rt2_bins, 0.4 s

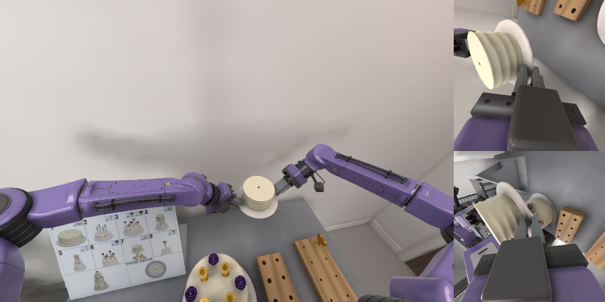R 442 -275 333, -8 75 -65, 7 -65 -76, 12. L 424 -122 333, 8 -69 -71, -8 71 -70, 12. Base. Camera 134 -19 830, 76 -16 -63, -21 -98 0

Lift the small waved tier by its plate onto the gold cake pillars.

0 128 128 133 128 128 128 226 128 128 133 128 128 128 225 128 128 128
